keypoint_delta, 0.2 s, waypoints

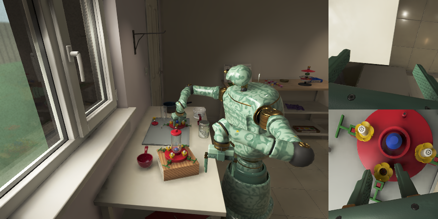R 80 673 1365, -15 92 35, 92 0 39, 39. L 234 591 694, -4 99 -12, 97 0 -26, 110. Base. Camera 1525, -1 37 93, 100 4 0

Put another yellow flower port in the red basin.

R500500500496500498504500502 L500500500 B500500500
